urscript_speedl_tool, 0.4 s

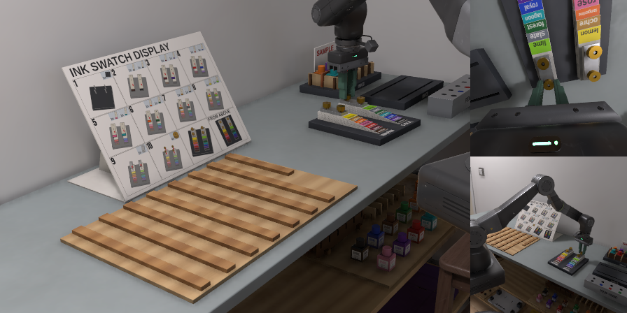R 283 501 1674, 0 100 0, -79 0 -62, 21. Base. Camera 566, -2 37 93, 100 4 0

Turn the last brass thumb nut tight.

speedl(in_tool([0.000, 0.000, 0.000, 0.00, 0.01, 0.02]), a=5)
rq_move(172)
set_base([0.000, 0.000, 0.000])
